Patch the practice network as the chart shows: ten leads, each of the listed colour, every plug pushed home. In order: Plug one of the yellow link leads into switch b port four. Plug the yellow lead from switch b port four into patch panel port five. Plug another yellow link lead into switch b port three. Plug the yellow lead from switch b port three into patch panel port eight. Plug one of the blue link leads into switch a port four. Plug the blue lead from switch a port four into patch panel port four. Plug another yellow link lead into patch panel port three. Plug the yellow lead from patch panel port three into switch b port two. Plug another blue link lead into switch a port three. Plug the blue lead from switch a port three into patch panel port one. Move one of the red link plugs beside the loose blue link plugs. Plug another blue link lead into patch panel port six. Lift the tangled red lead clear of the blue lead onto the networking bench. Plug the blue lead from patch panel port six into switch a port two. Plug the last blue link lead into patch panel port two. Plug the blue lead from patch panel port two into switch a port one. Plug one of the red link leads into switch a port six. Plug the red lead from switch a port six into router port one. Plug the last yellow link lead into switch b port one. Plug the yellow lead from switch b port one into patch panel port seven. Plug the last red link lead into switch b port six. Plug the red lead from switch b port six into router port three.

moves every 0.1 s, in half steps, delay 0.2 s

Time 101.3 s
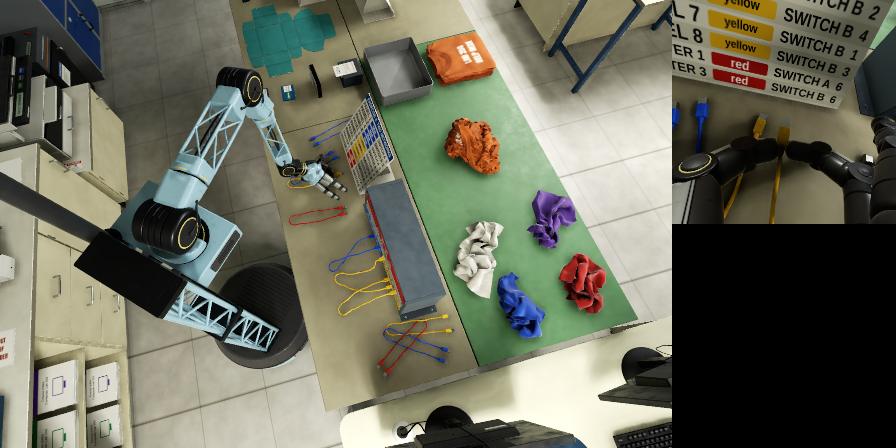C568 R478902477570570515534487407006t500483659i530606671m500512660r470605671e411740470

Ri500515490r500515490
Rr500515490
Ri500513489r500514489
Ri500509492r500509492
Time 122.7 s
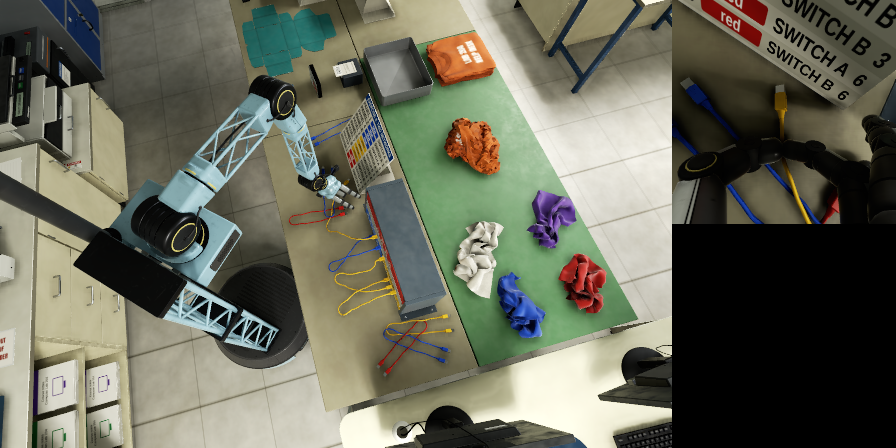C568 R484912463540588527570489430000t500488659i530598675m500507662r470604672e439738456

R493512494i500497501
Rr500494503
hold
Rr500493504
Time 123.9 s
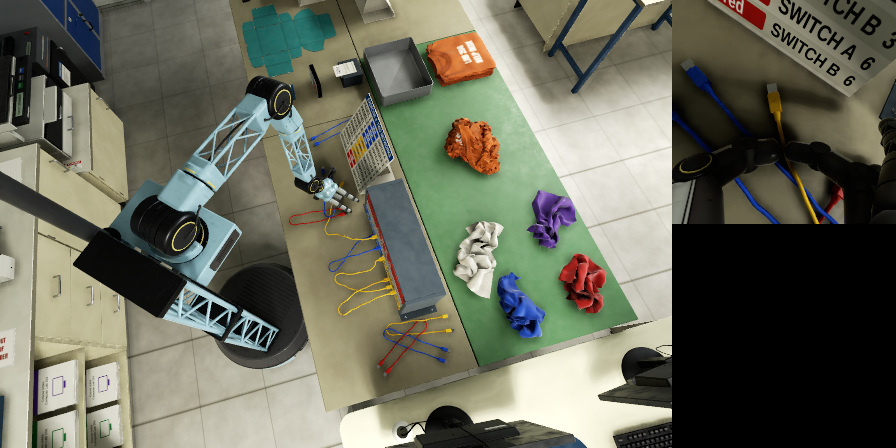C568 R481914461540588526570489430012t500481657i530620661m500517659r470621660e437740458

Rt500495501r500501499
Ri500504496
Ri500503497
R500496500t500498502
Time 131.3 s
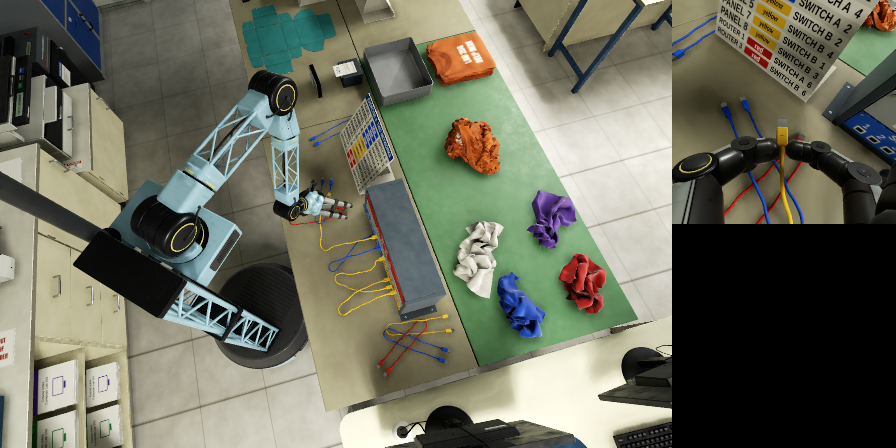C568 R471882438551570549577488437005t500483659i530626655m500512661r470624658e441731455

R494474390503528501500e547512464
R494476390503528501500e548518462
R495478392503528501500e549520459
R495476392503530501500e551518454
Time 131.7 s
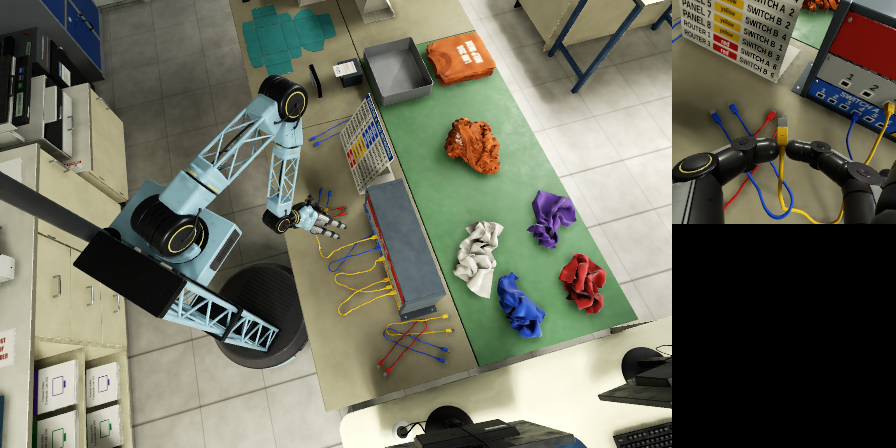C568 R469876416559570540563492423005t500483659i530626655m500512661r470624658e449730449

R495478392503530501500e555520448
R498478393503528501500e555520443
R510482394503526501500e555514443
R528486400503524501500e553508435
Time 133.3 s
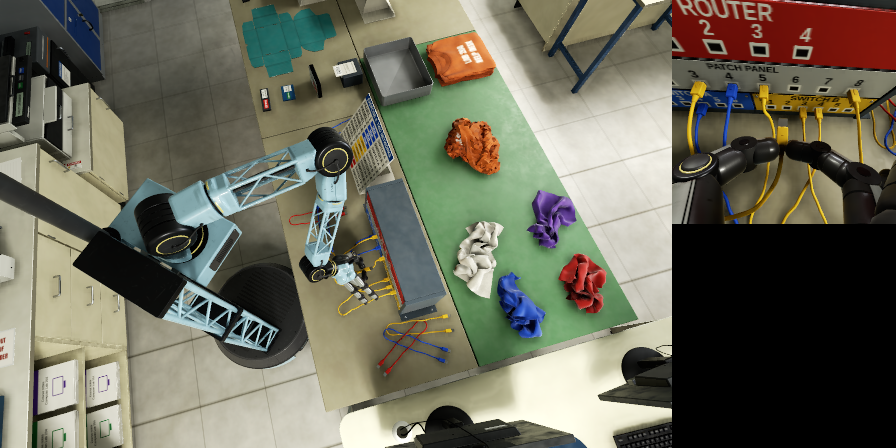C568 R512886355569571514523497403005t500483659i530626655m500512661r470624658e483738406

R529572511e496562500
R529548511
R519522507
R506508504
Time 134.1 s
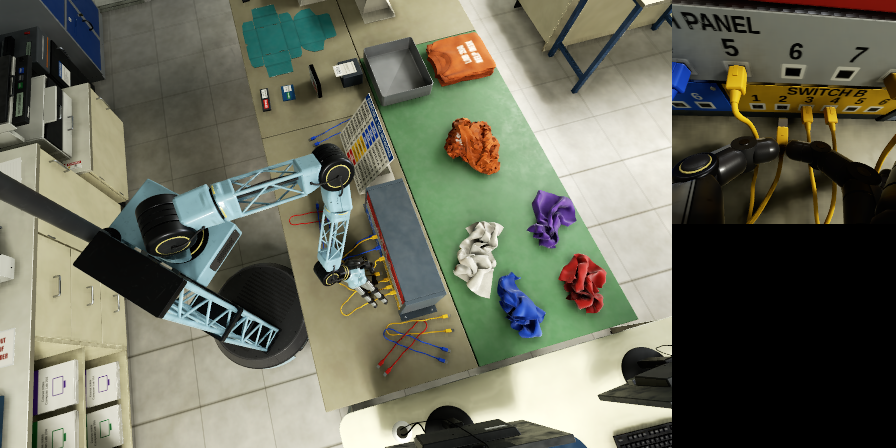C568 R522904355569571513521497402005t500483659i530627654m500512661r470624658e484754402

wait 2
R513502505499496503500
R523502507500496504500
R520500506499496503500
hold
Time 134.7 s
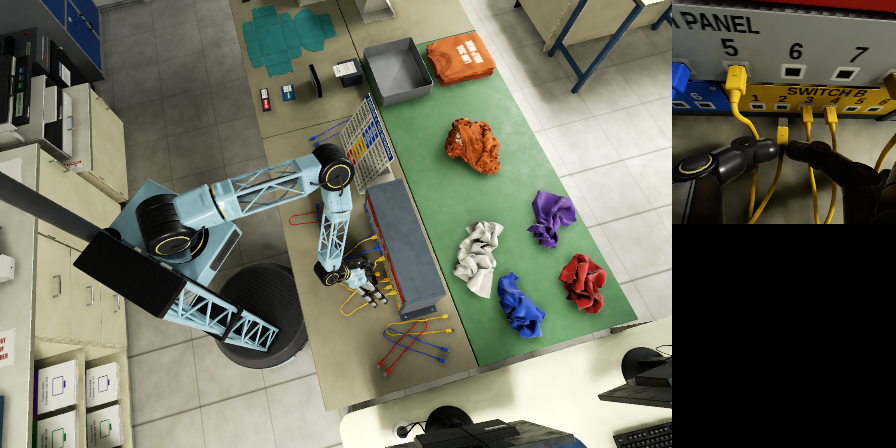C568 R524904356569572513522497402005t500483659i530627654m500512661r470624658e484753402

hold
hold
hold
hold
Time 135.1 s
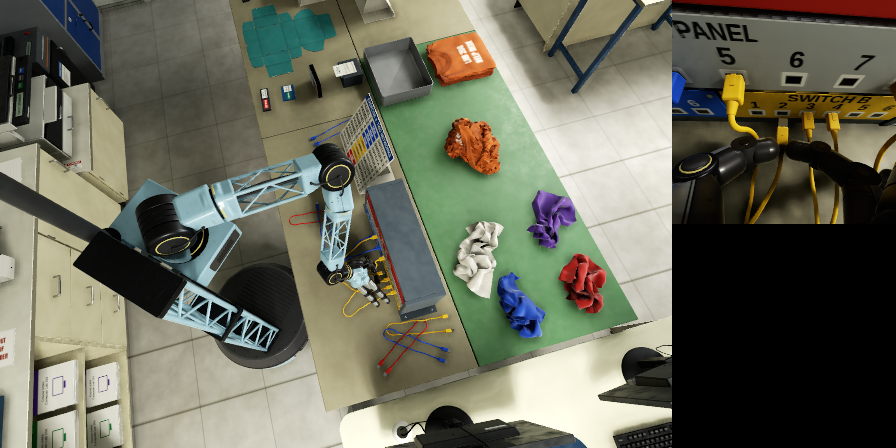C568 R525904356568572513521497402005t500483659i530628654m500512661r470624658e484753402

R505498502
R508498503
R511498504
R512498503
R513498505
R513498505
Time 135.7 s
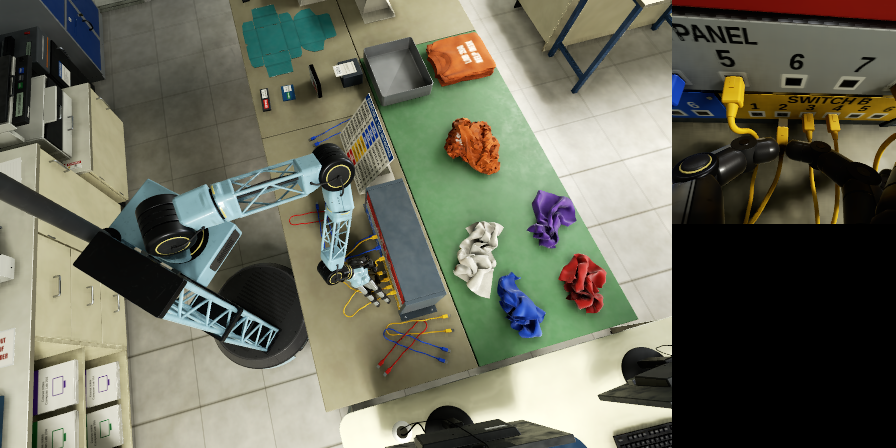C568 R526904356568572513521497402005t500483659i530628654m500512661r470624658e485752401

R513498505498494501500
hold
hold
hold
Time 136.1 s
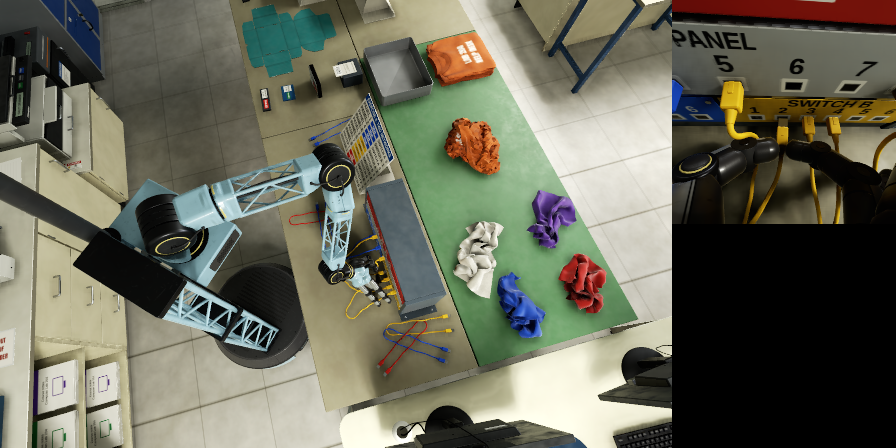C568 R527904356569572513520498402005t500483659i530628653m500512661r470624658e485752401

R511498504498492496500
R515500504499492489500
R515502504500492487500
R518500505499492485500
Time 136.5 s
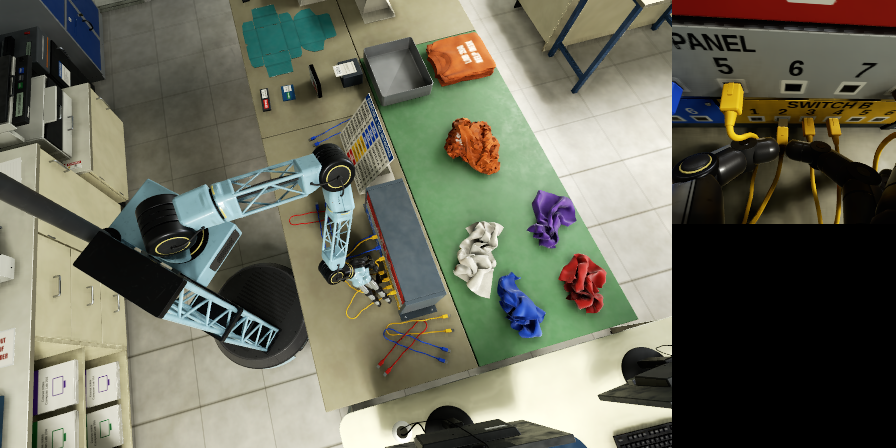C568 R527904357570570513520498402005t500483659i530628653m500512661r470624658e485754401

R520502504500494487500e493534503
R520502504500494487500e493532503
R518500505500494491500e497518499
hold
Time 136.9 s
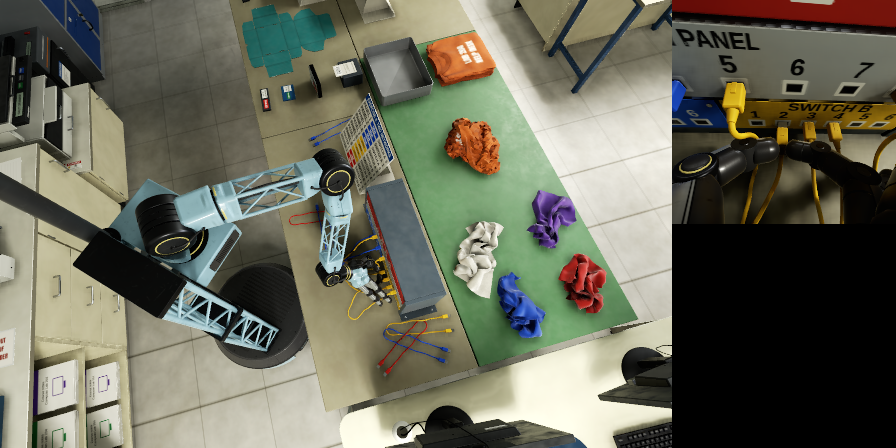C568 R528904357576563515521498402005t500483659i530629653m500512661r470624658e484759400

hold
hold
R507500501500498500500t500502498i500495505m500493495
R499500498500500500500t500499498i500494506m500506499
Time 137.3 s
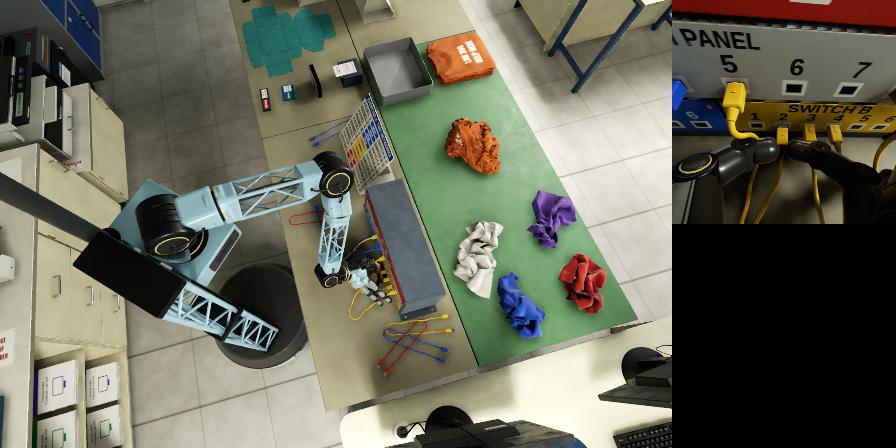C568 R529904357579560515521498402005t500483659i530629652m500512661r470624658e484761400

R497500499t500495499i500494506m500511499
R498500501t500494499i500494506m500513499
R499504503496500502500t500493499m500506500
R495508503494504501500i500494505
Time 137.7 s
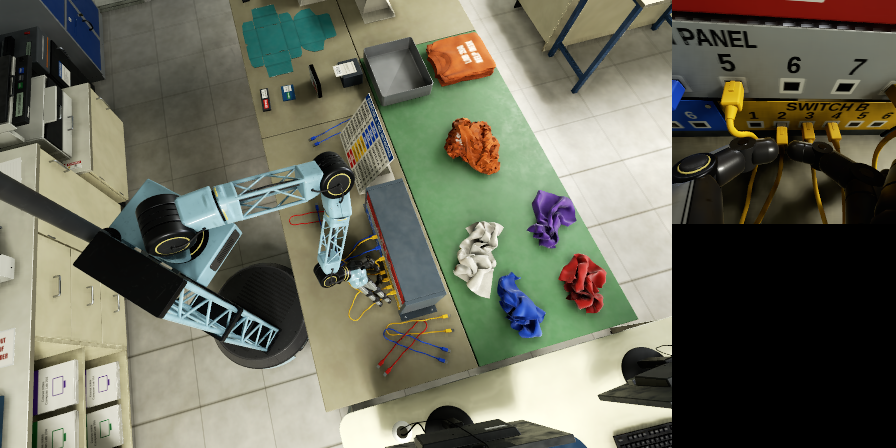C568 R528904357579559514519498402011t500481658i530627655m500515660r470624658e484762400

R493508503494506501500m500498501
R490508502494506501500
R494506501
R496504502498502501500t500500501i500499501
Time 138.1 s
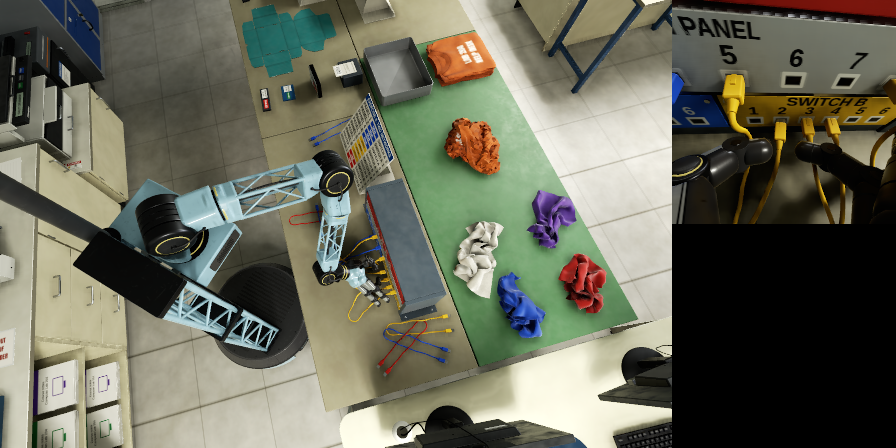C568 R527905356580559509515495401022t500475657i530622659m500521660r470624658e483762402

hold
R500500500t500501501i500501500
Rt500501501i500501499m500498500
R500500500t500505501i500502498m500495500
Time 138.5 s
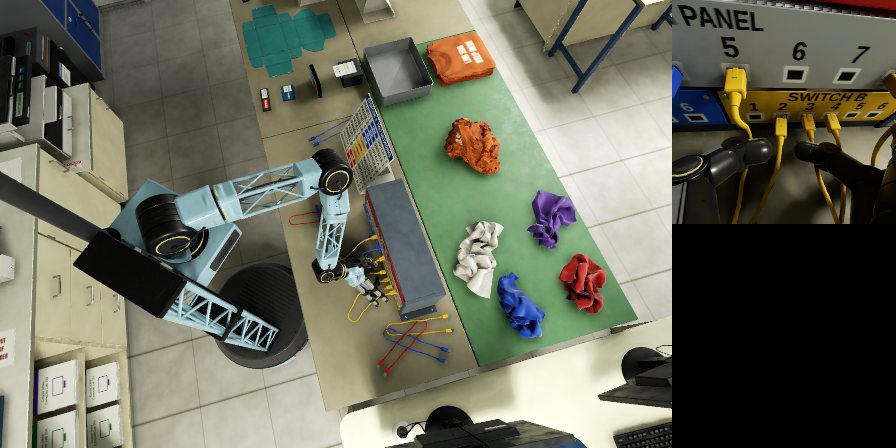C568 R526906357580560507514494401022t500475657i530622659m500521660r470624658e483762403

Rm500495500
Rt500505500m500495500
Rt500504500m500496500
Rt500503500
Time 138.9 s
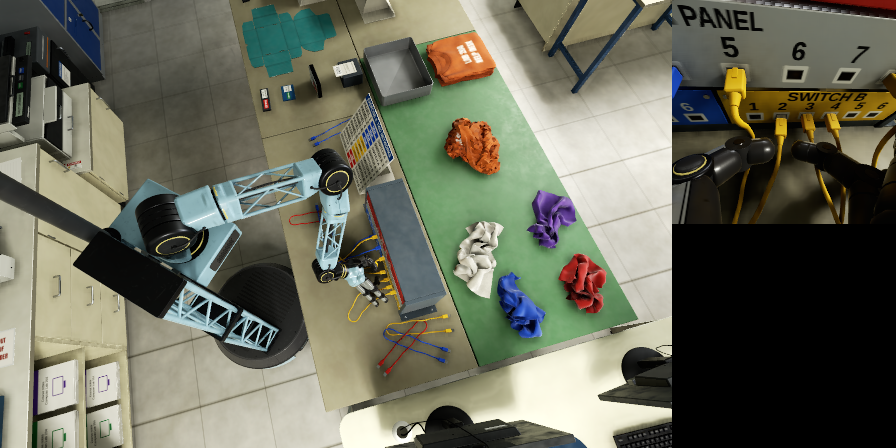C568 R526906357580560507514494401015t500479658i530624657m500517660r470624658e483762403

Rt500504500
Rt500502498i500498502m500495497r500499500
Rt500501500i500500501m500500499r500501499
R507500501t500501500m500501500r500502498
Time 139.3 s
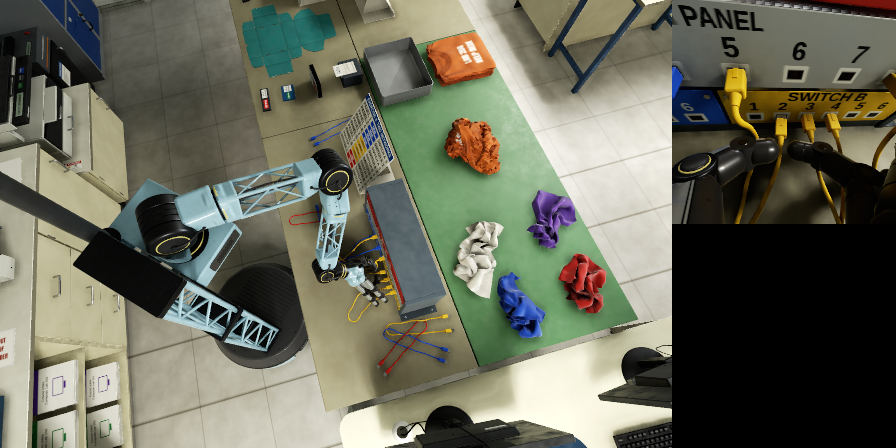C568 R526906357580560507514494401007t500483658i530625657m500513660r470624658e483762403

R512500503t500501501r500505496
R518502505r500503497
R518504505t500501501i500500499
R522504505
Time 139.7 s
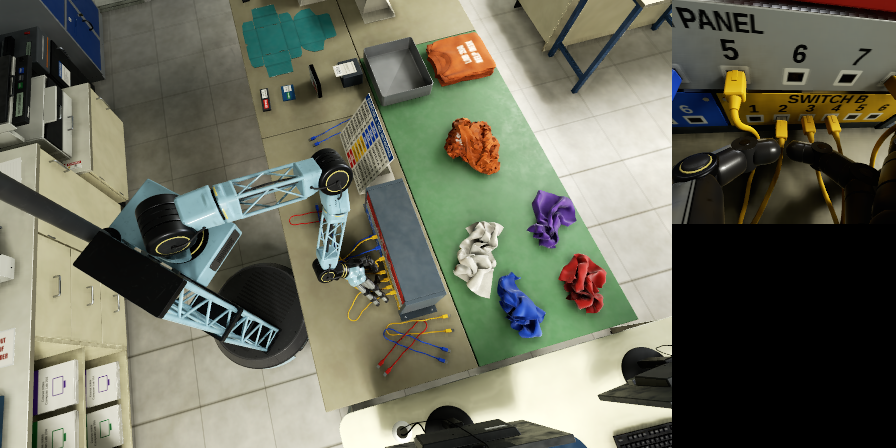C568 R527906357580560507514494401005t500485657i530625657m500513660r470624658e483761403

R525504506i500501499
R524504504t500497503i500501499
Rt500499502i500499500m500496499r500497503
Rt500501500i500495504m500492496r500493506
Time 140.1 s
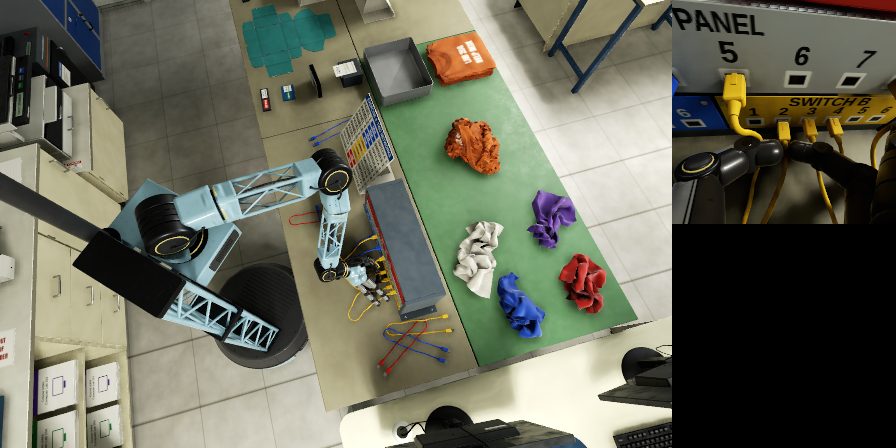C568 R528906357580560507513494401003t500487655i530624658m500514660r470625656e483761403

R515502504t500503499i500491508m500491495r500493506
Rt500503500i500489509m500492496r500492506
Rt500502501i500489508m500493497r500492506
Rr500492506
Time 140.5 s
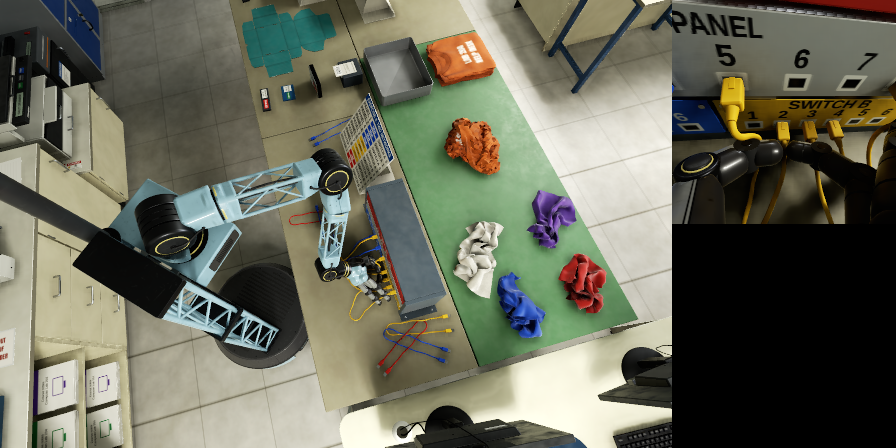C568 R529906357580559506512493401002t500487655i530621661m500512659r470619662e483761403

Ri500492506m500494497r500492505
Rt500501501i500492506m500495498r500492505
Rr500492505
Rt500500501i500492506m500496498r500492505
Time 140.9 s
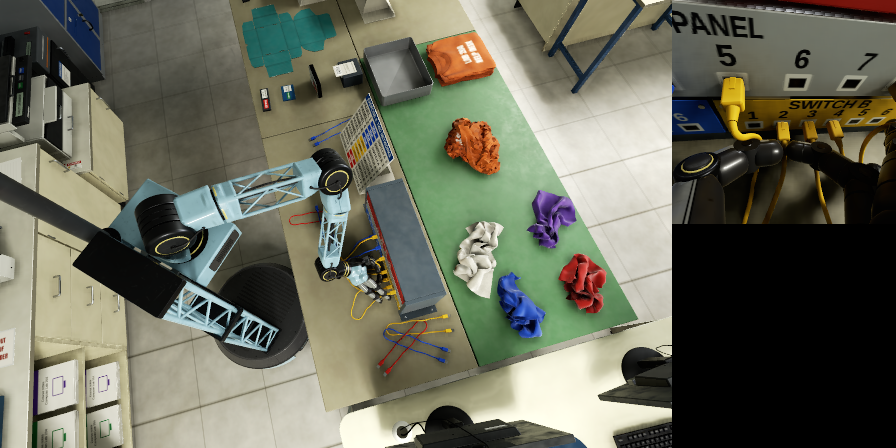C568 R529906357580559506512493401002t500487655i530617663m500512659r470611668e483761403

Rr500493504
Rt500500502m500497499r500497501
Ri500493505
Ri500494505r500501499
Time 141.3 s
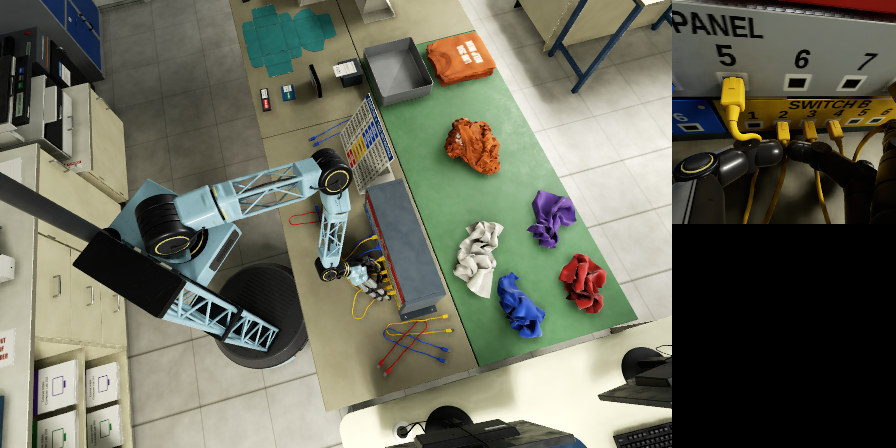C568 R529906357580559506512493401002t500487655i530617664m500512659r470601673e483761403

R508502503t500498502i500496503m500499499r500505497e497504504
R500500500500498500500t500494502i500502498m500504500r500513492
R498500501t500491502i500507494m500508500r500519487
R498500501i500507493m500508501r500518487
R490496498501498502500t500493502i500506495m500507501r500512491
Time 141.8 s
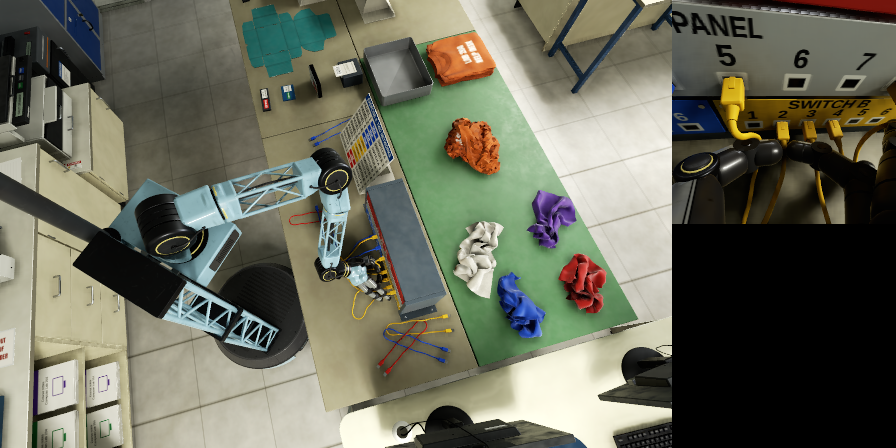C568 R529906357581559505512493401006t500484656i530619662m500514659r470609668e482762404

R477490493t500495501i500504497m500505501
R460480490
R446470488t500497501i500499501m500501500
R431460490t500500501m500499500
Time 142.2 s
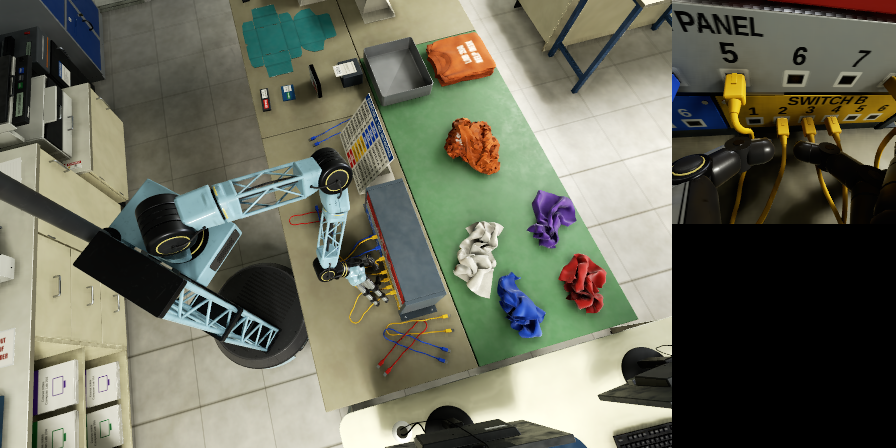C568 R525905356580559506512494401021t500477658i530627655m500521660r470625657e482761404

R422452499500498500500t500501500e492484521
R420456527498494501500t500502500e483484539
R421468557498490501500e476484553
R424484578497490504500t500501500e467490562
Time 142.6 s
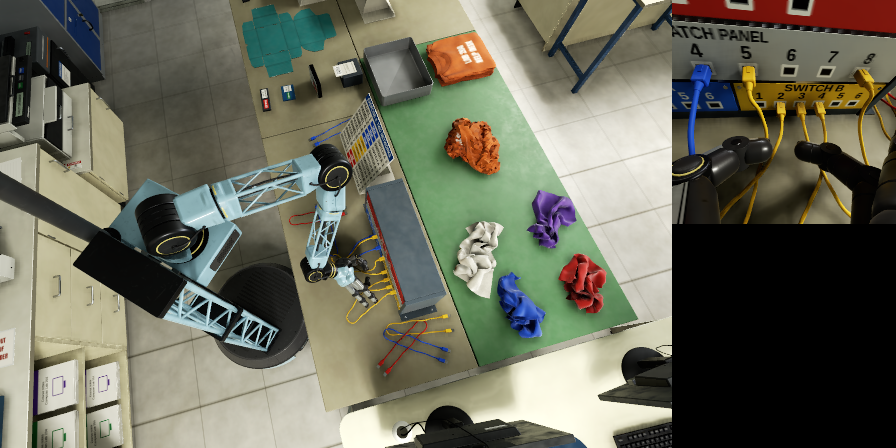C568 R511896355580560507513494401022t500476658i530625657m500521660r470625657e481757408

R427492585497488504500e464494564
R429496589497488504500e458496566
R429500589497486504500e456496567
R429504589497486504500e455500563
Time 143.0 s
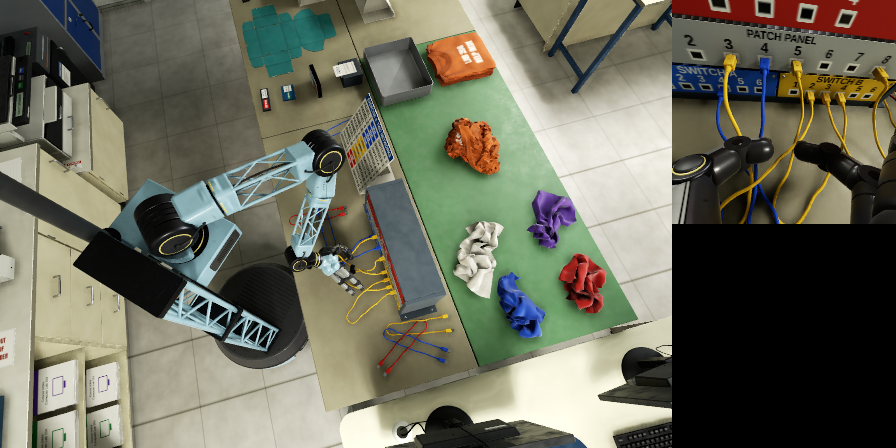C568 R498893369578562511520492402021t500477658i530625657m500521660r470625657e476755417

R428506587496488502500e455502559
R428508587497488504500e452500558
R428508587495488504500e451496556
R430508586495486504500e448494558
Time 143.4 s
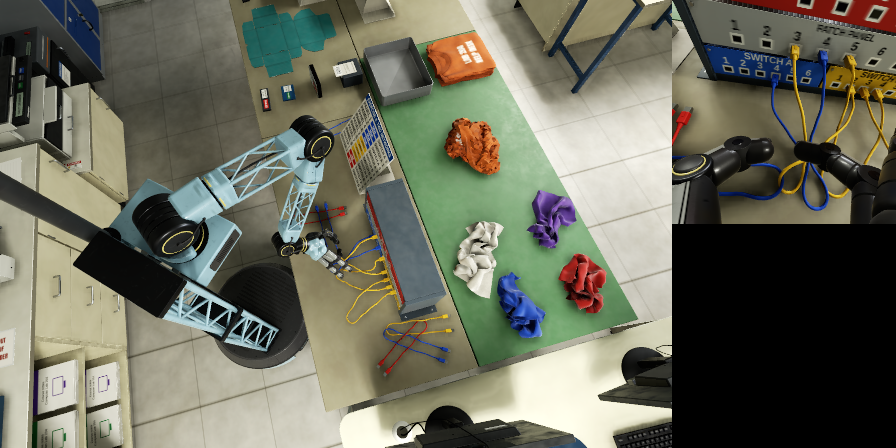C568 R481894389575564516529490405021t500477658i530625657m500521660r470625657e464754433

R430508586497488504500e445494557
R428510587497488504500
R428514587497488504500
R430518586495488504500
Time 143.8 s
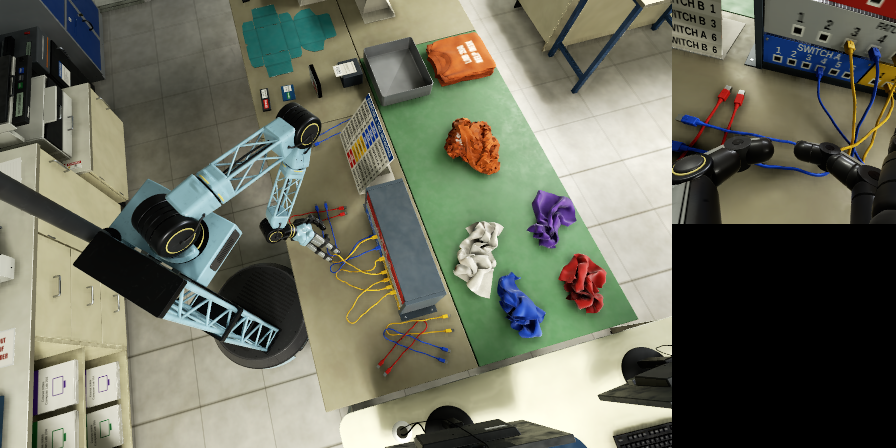C568 R466895407572566521538488408021t500477658i530625657m500521660r470625657e453753445

R432522585495488504500
R436530581496488502500e443510543
R442538569496490502500e446524535
R461550545e463536520
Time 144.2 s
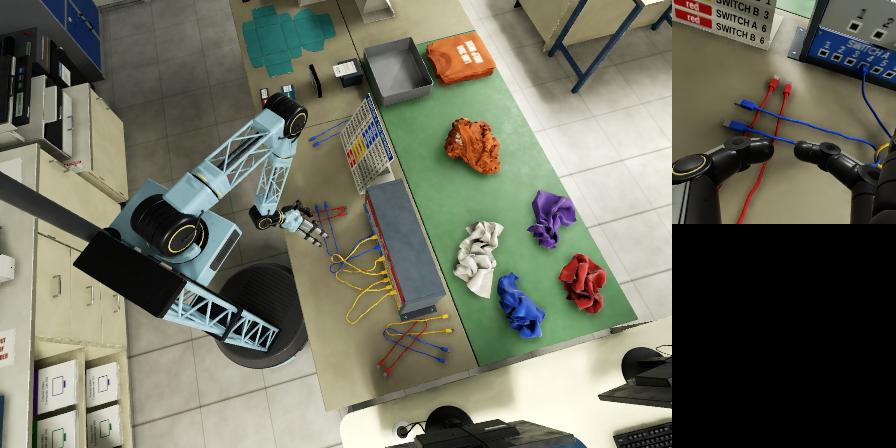C568 R452899425568569524546486412021t500477658i530625657m500521660r470625657e442754454

R483558519499496503500e482546504
R499554503e494544496
R502540499
R500520500
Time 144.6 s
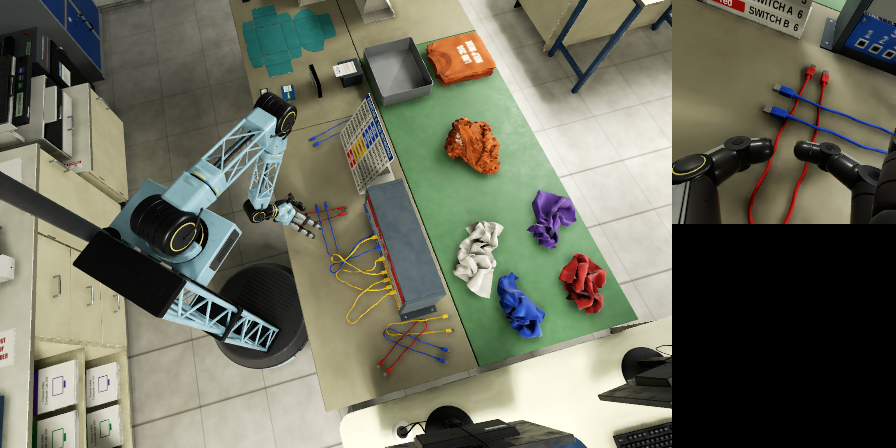C568 R445910433567570526549485414021t500477658i530625657m500521660r470625657e436762456

hold
hold
R504500489
R506500480
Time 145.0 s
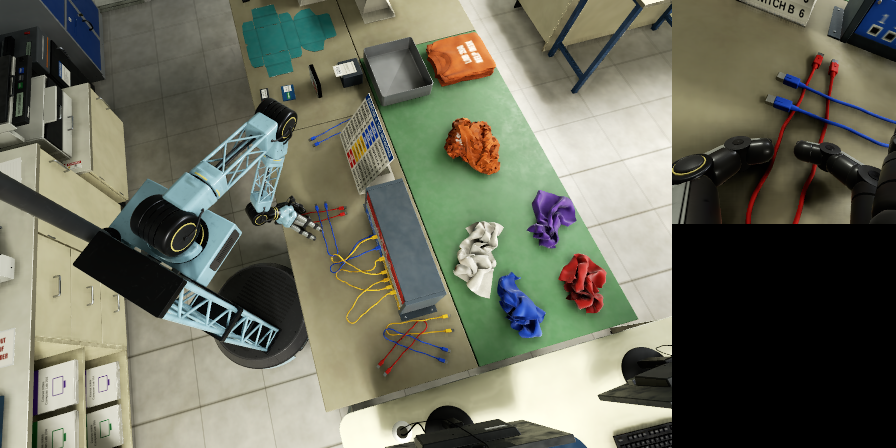C568 R445914433567570526549485414020t500477658i530625657m500521660r470625657e436765456

R508500470
R508500465
R509500463
R510500464
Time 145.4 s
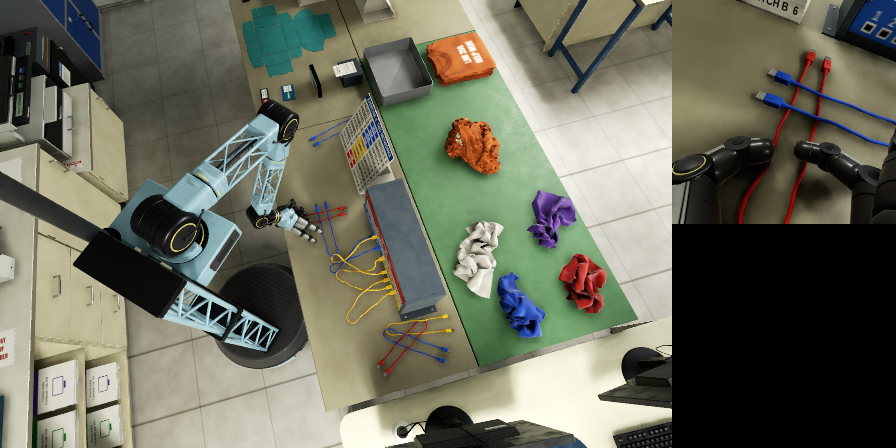C568 R447914428566570526550485414020t500477658i530625657m500521660r470625657e438766454

R510500469
R508496474
R504476485500498500500
R505458497500494500500
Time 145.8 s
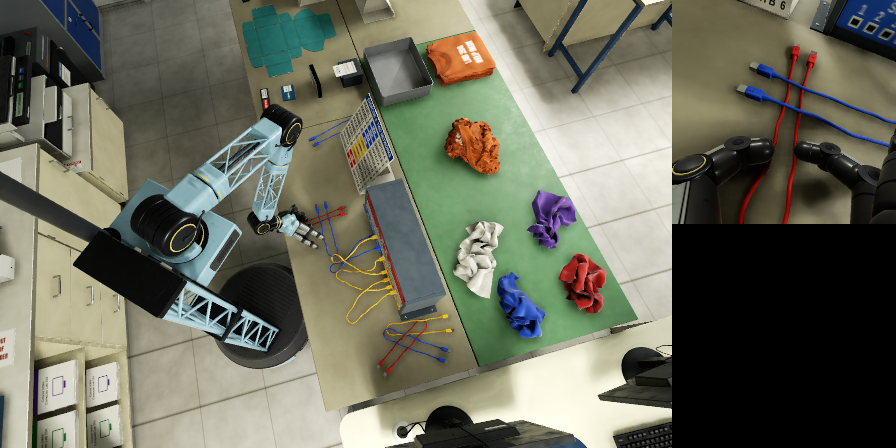C568 R448914421566570526550485414020t500477658i530625657m500521660r470625657e441768452

R519452508500474500500e493460514
R531460514500452500500e480476518
R539468517502438499500e481490516
R542474518502434499500e485498511
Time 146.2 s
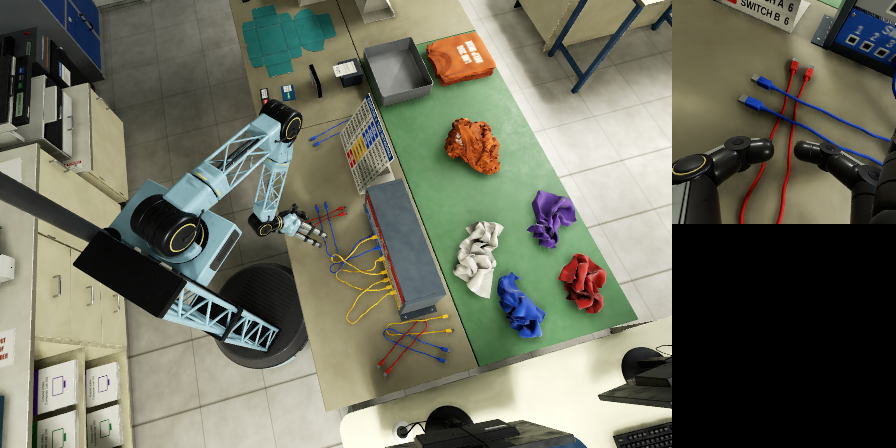C568 R452905422561570538564485424020t500477658i530625657m500521660r470625657e440762454

R544478519500434500500e483504510
R542480520500432500500e484510508
R541488521501432502500e486520504
R541496521501432502500e487530502
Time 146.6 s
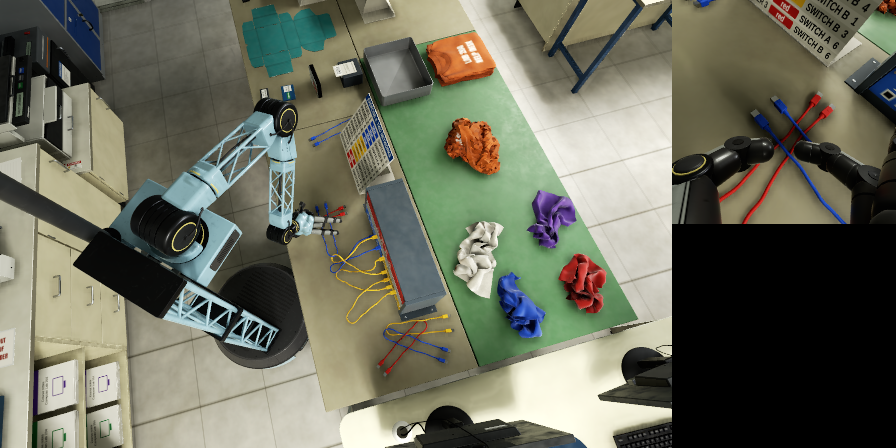C568 R459901426541570559588485456020t500477658i530625657m500521660r470625657e437761456

R540506523500434500500e488542497
R538512524502434499500e488550494
R536514525503436501500e491552491
R535514523501438502500
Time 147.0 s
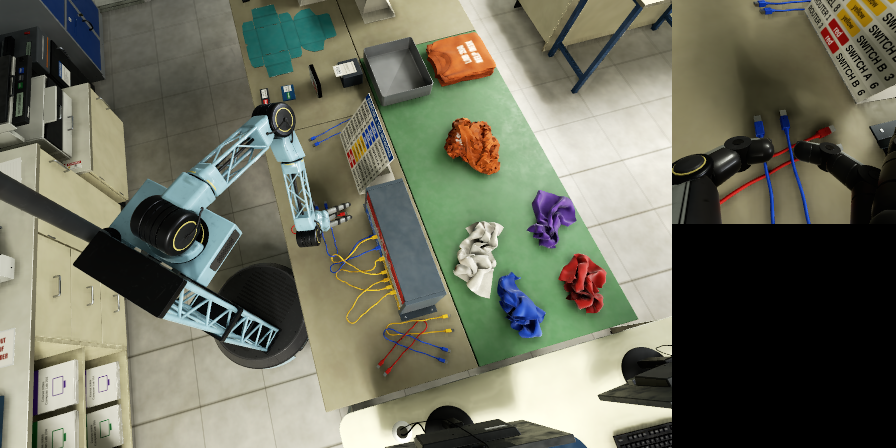C568 R467901432505570571599485508020t500477658i530625657m500521660r470625657e433769456

R529510519500450500500
R522508514500464500500
R512504507500480500500
hold
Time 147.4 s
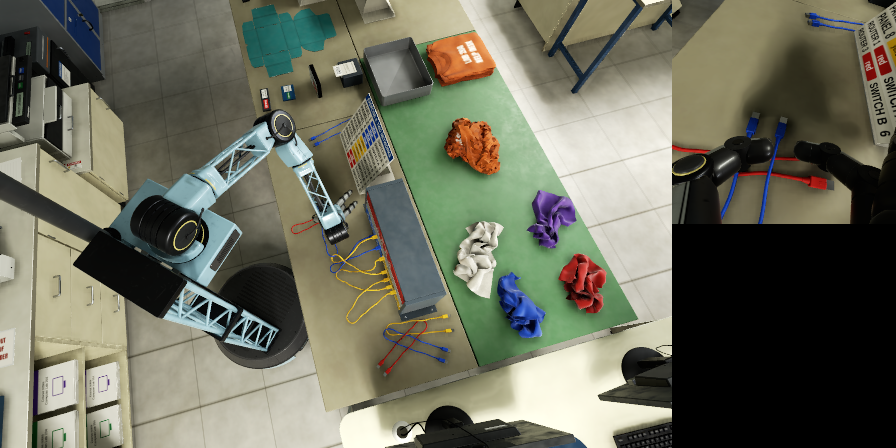C568 R472903436478570568589486543020t500477658i530625657m500521660r470625657e433777454

hold
hold
R483504501498508496500
R468510502497516495500e472492520
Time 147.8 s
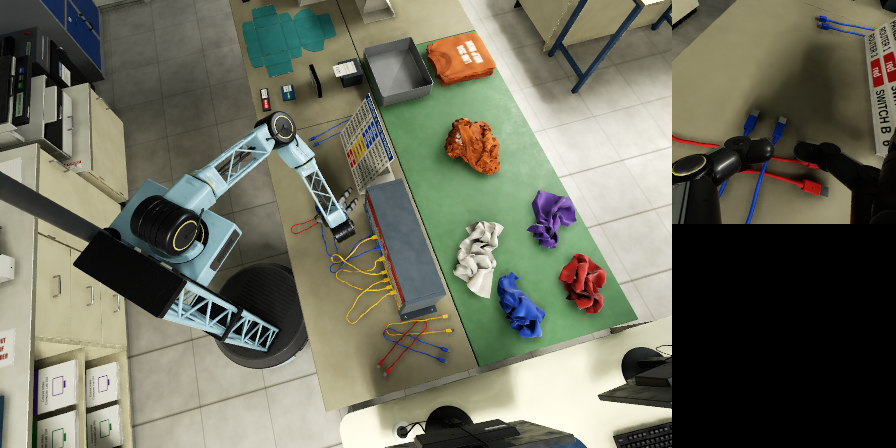C568 R473903436476570567588486546020t500477658i530625657m500521660r470625657e433778454

R453516504495522494500e463492524
R449520504493524494500e463490524
R455528503494524496500e469494519
R463534502496518495500
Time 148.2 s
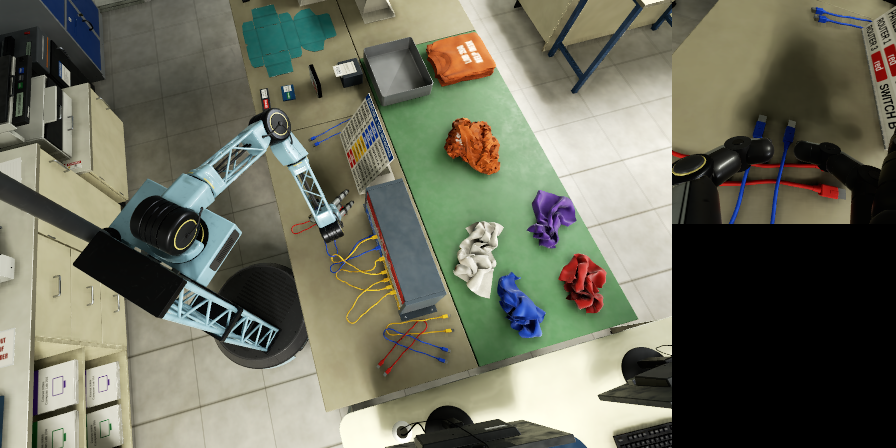C568 R465907437488573568593484534020t500477658i530625657m500521660r470625657e427776458

R476534500496510497500
R489528501
R498516501500502500500
hold
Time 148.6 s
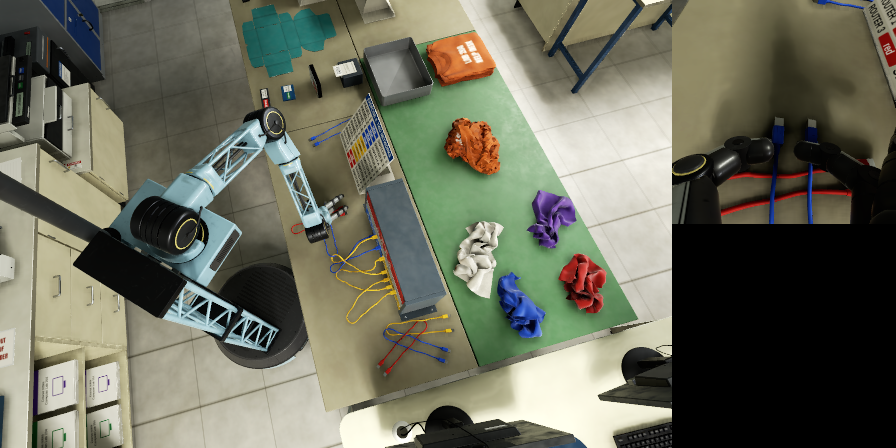C568 R460913437495574567595483526020t500477658i530625657m500521660r470625657e424778459

hold
R490500498
R482500495
R473500490
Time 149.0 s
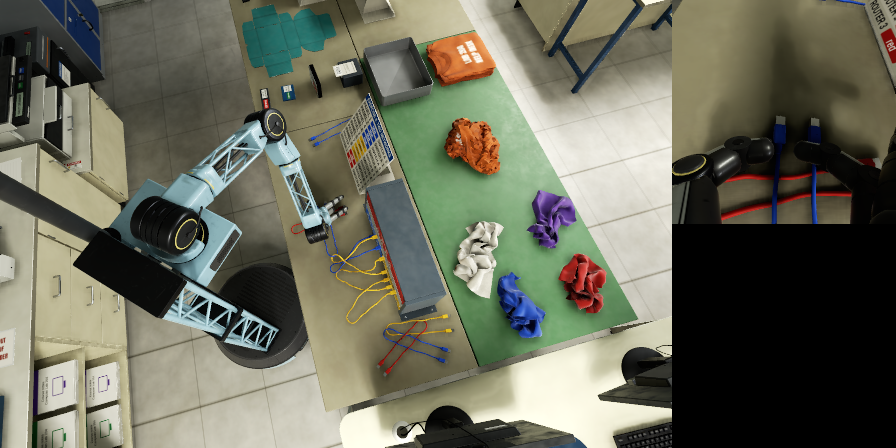C568 R459914437495574567595483525020t500477658i530625657m500521660r470625657e424778459

R471500489
R473500490e485506505
R479496492
R487484495
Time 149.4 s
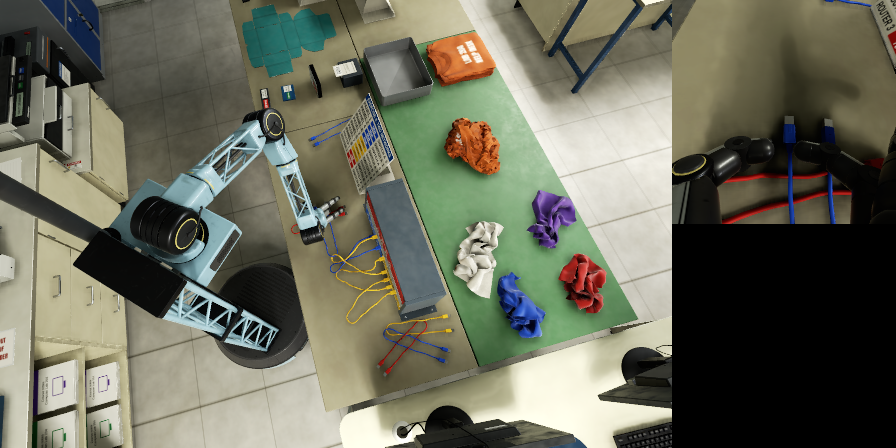C568 R454914435496574567595483525020t500477658i530625657m500521660r470625657e422779460

R499470498
R524460500503502501500
R547460502504504505500e531472494
R564470501507506506500e543482484
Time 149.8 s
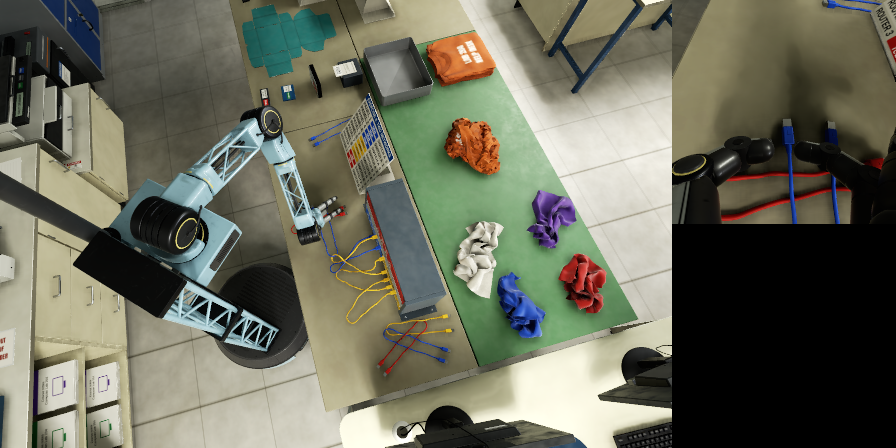C568 R454909435496574567595482525020t500477658i530625657m500521660r470625657e422775461

R571482500507506506500e547492478
R562490500506506504500e543496478
R547492500505504502500e532496483
R525496501503504501500e517500490
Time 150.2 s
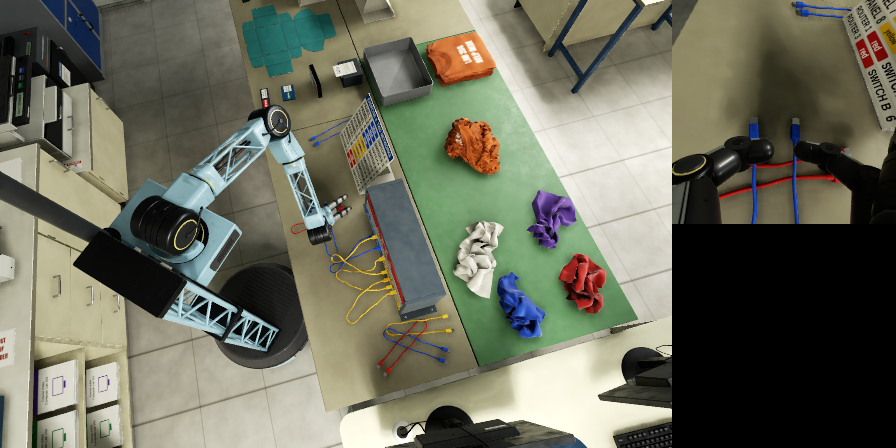C568 R467904435496571570597485520020t500477658i530625657m500521660r470625657e431773457

R509498500
hold
hold
R499514512500492500500
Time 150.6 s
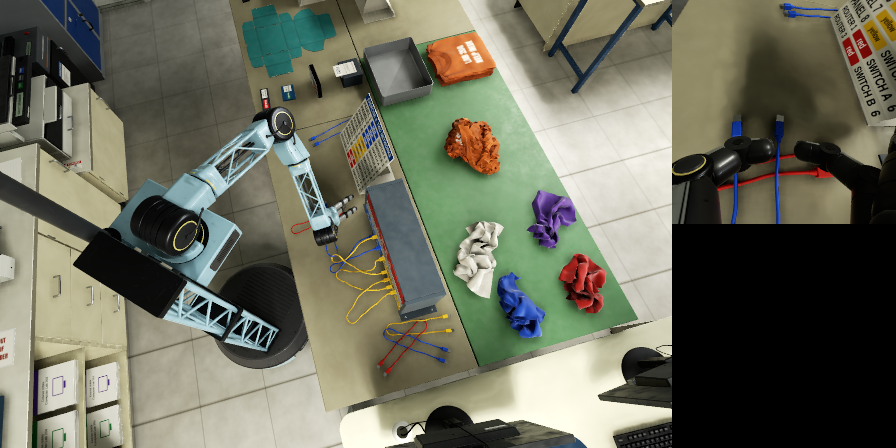C568 R470903435497570571597486518020t500477658i530625657m500521660r470625657e433773456

R499528525500484500500
R497538530500480500500
R497540526500482500500e487534495
R497536517e490532494
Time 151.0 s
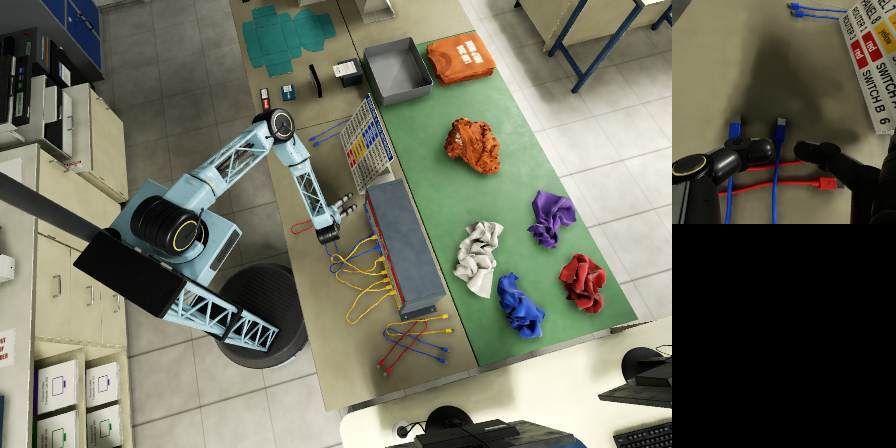C568 R470907438492570571596485525020t500477658i530625657m500521660r470625657e432774456

R498528510500496500500
R497516504
hold
hold
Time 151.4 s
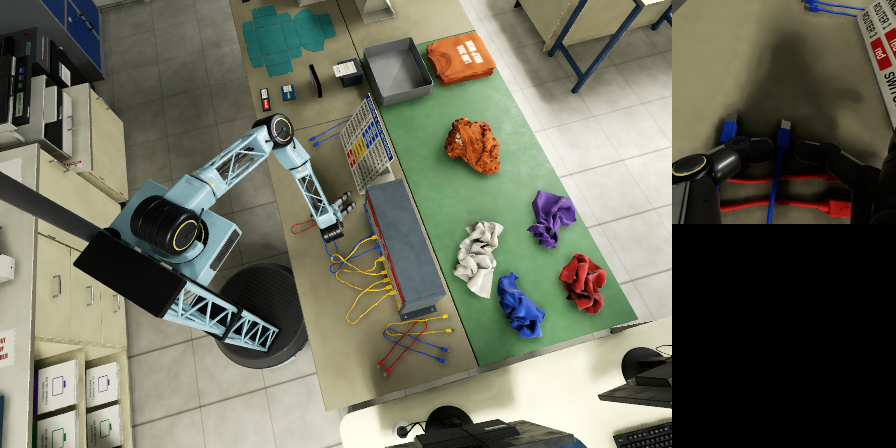C568 R469914441487570570594486532020t500477658i530625657m500521660r470625657e431781454

Rt500501500m500498500
R500502500t500504500m500495500
hold
Rt500504500m500495500
Rt500503500m500495500
